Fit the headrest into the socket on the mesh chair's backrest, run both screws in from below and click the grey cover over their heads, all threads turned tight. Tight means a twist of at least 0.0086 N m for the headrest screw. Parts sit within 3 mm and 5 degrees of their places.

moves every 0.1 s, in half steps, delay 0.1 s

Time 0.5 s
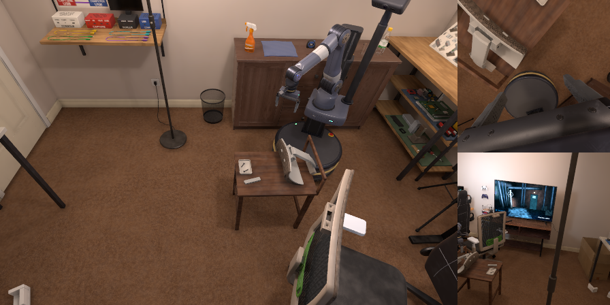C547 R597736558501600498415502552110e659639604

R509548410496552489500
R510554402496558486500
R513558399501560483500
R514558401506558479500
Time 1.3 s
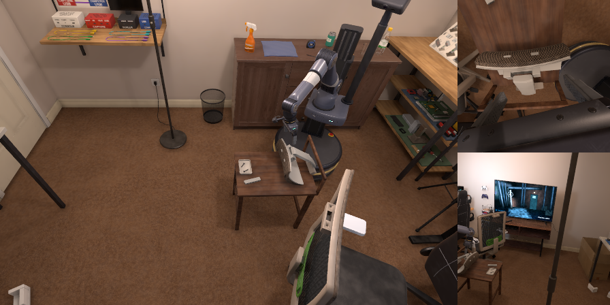C547 R602759518524597499482506598110e640660575

R510520469510520488500
R503508490504508495500
hold
hold
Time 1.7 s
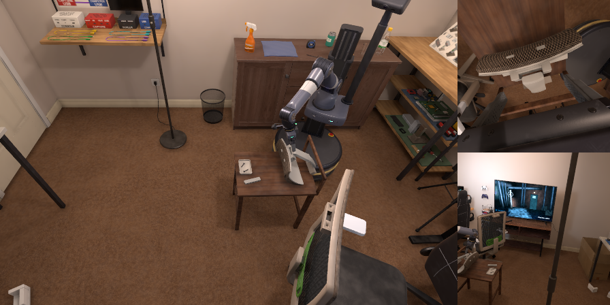C547 R604763512531595502494500600110e636669567

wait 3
R500496503
hold
hold
R502502501
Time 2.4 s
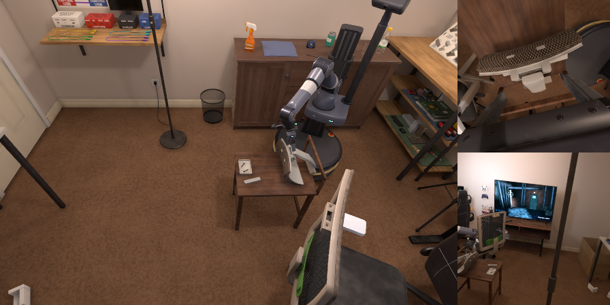C547 R604763512531595502494500600110e636669568

R506518499501500498500
R511538496
R514548496500500497500
R514548499500500497500
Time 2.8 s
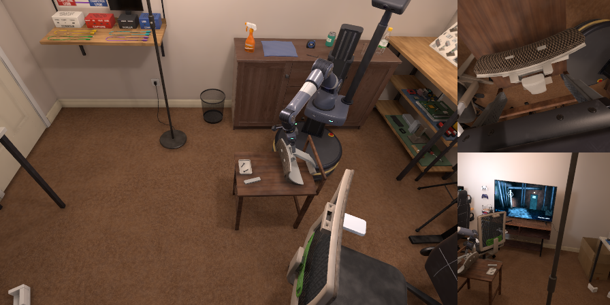C547 R605767512532595502494499600110e635671566

R512538502
R510528500
R509524502
R509526502
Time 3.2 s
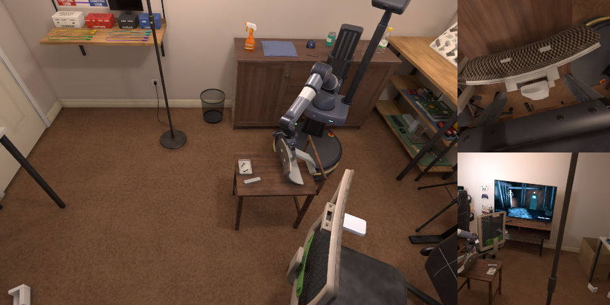C547 R607776511533594502494499600110e634674564

R510524503
R512524502
R510522500
R509522502
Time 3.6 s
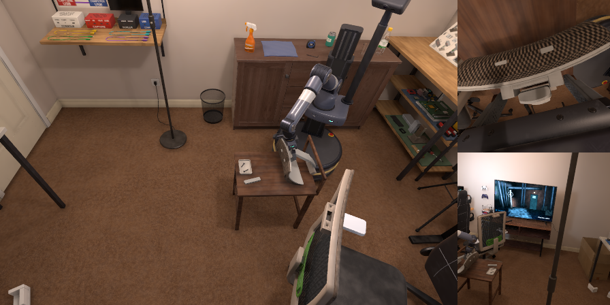C547 R609782511533594502494499600110e634676562

R506514502
hold
hold
R499496502500500500460
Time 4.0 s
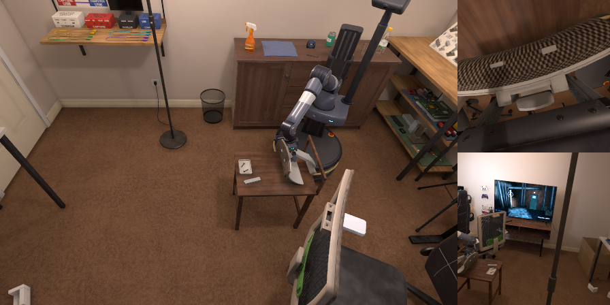C547 R611785511533594502494499600110e634677561

R499498502500500500460
R499498502500500500460
R502498501500500500490
R502498501500500500490
R502498501500500500490
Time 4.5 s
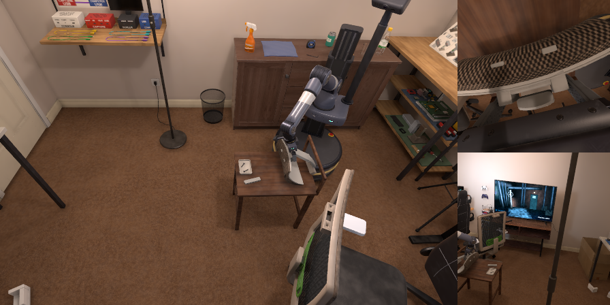C547 R610785511533594503494499600107e634677561

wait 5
R480490499
R457476499
R440456497
R436438496
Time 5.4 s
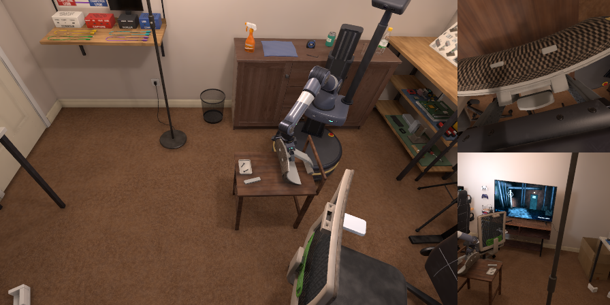C547 R606783511533594503494499600107e632679562

R447418498
R464402496501500498500
R480396499500500500500
R486394501496500502500
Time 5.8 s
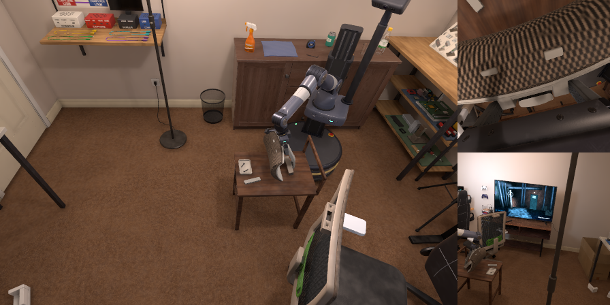C547 R594767510533594504494498600107e629678564

R480396509492498506500
R472398516488494511500
R468400523487486515500
R469404531486478517500
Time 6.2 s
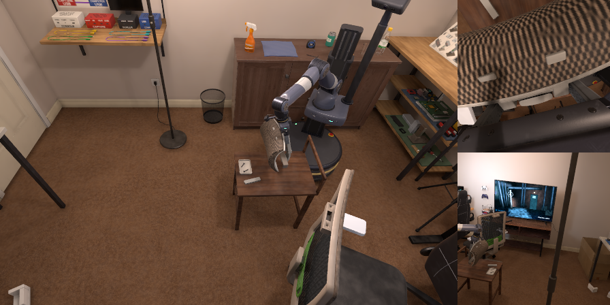C547 R589745512529596499492503600107e632670570

R470406540485470519500
R472410547488464518500
R478418552490460518500
R482426557493458518500
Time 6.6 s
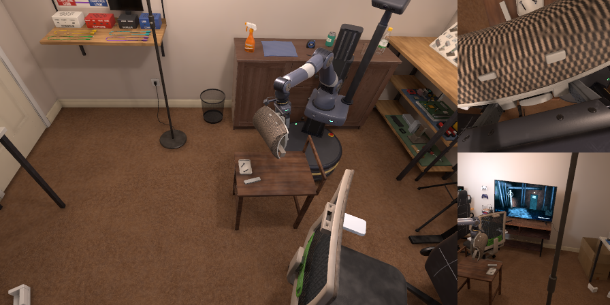C547 R583725520517598495469510594107e636660579

R486434561494458516500
R490442559497458513500
R495450560500458513500
R500456560501458511500
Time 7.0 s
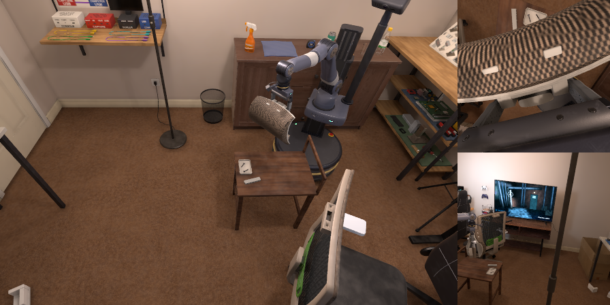C547 R579712533507600495439509578107e642651588

R502460561502458510500
R504468558504458508500
R507476552503466505500
R507480539503474503500
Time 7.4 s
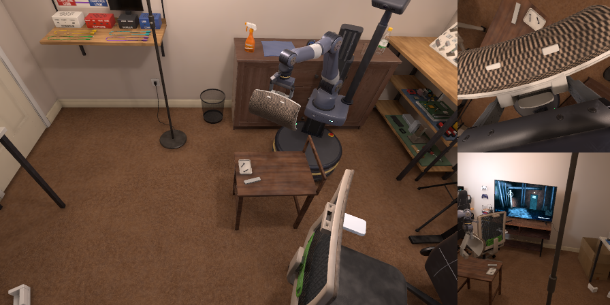C547 R580704546501600498416502554107e648645596

R505488522502486501500
hold
hold
hold
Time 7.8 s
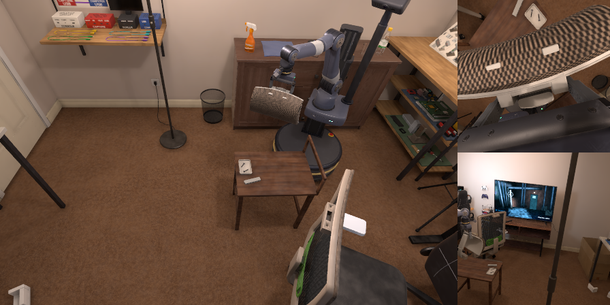C547 R580702551500600500410500543107e651643599

hold
R502494501
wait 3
R502494501
R502488501e500492500
R502478501e500482500
R502468501e500472500
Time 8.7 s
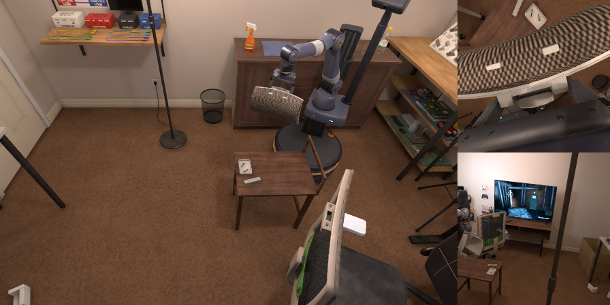C547 R580701551500600500410500544107e651643599

R502462501e500464500
R502454501e500460500
R502446501e500460500
R502446501e500462500
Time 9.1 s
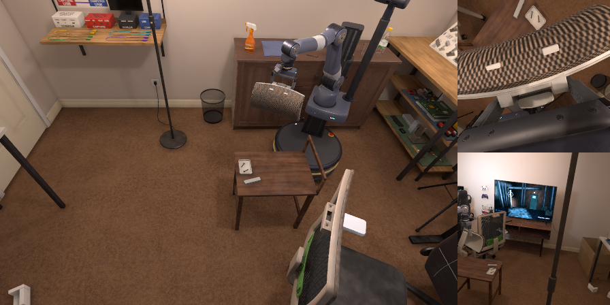C547 R580694551500600500410500544107e651635599

R500452500e500462500
R502456501e500460500
R502456501e500460500
R502458501e500460500
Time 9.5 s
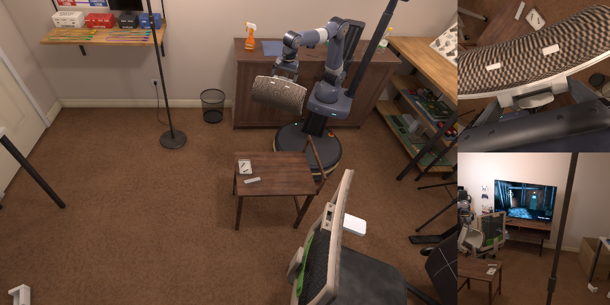C547 R580684551500600500410500544107e651627599

R502458501e500460500
R502456501e500460500
R502458501e500462500
R502458501e500462500
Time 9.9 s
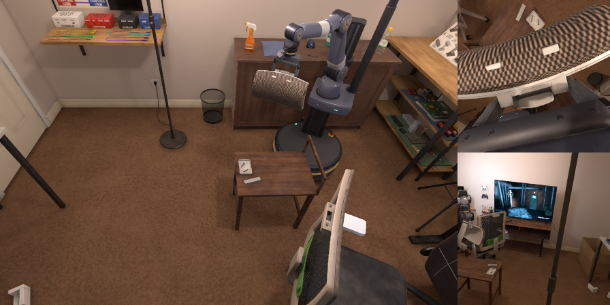C547 R581675551500600500410500544107e651618599

R502458501e500460500
R500454503e500460500
R500454503e500460500
R502456501e500460500
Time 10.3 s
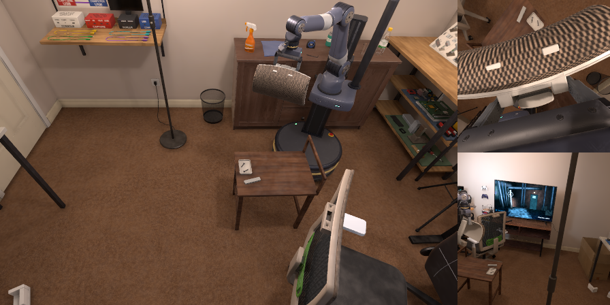C547 R581667551500600500410500544107e651610599

R502458501e500460500
R502454501e500460500
R502456501e500460500
R502456501e500460500
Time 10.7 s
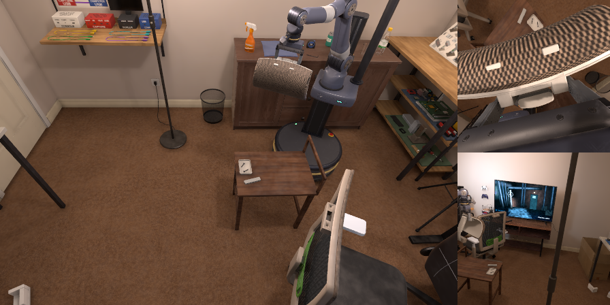C547 R580658551500600500410500544107e651601599

R502456501e500460500
R502454501e500460500
R502454501e500460500
R502456501e500460500
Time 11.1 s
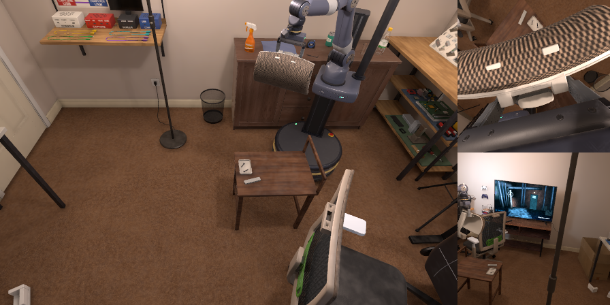C547 R580649551500600500410500544107e651592598

R500458503e500460500
R500458503e500460500
R502460501e500460500
R503466503e500460500
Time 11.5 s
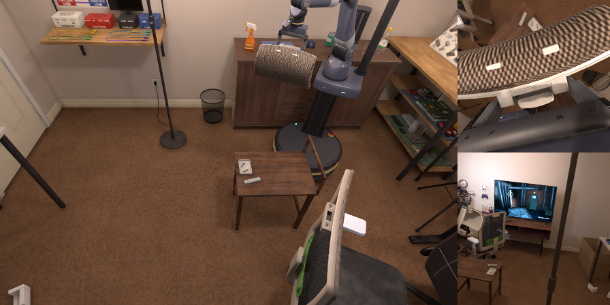C547 R580640551500600500410500544107e651583598

R503474503e500470500
R502482501e500484500
hold
hold
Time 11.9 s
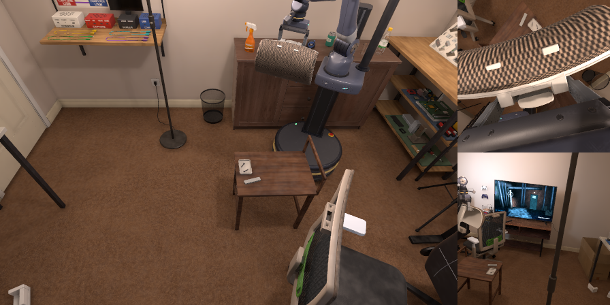C547 R580636551500600500410500544107e651577599

hold
hold
B500499500
B501495501
B503490502
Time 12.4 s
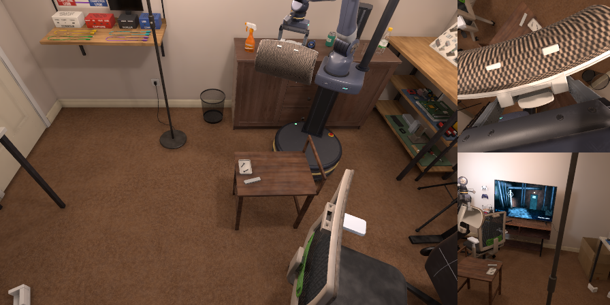C547 R580636551500600500410500544107e651577599

B505484504
B507478505
B508472506
B510468507
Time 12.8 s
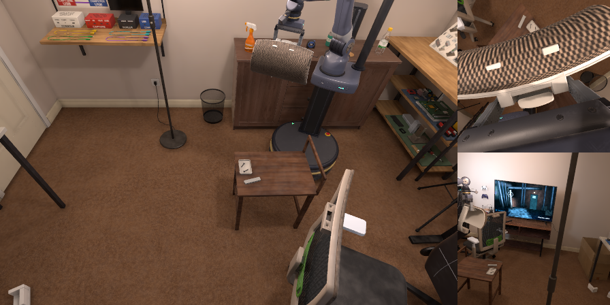C547 R573636551500600500409500542107e644577599

B511463509
B513458510
B514454511
B515450511
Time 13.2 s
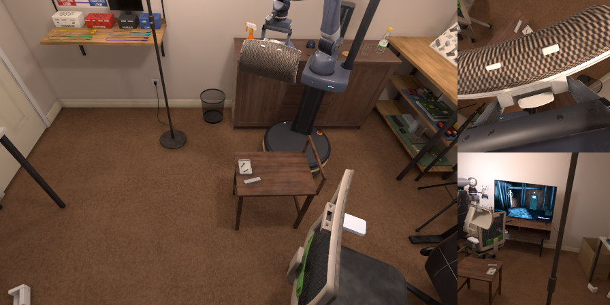C547 R558636550500600500408500540107e628577601

B516446512
B517443513
B518439514
B519436515
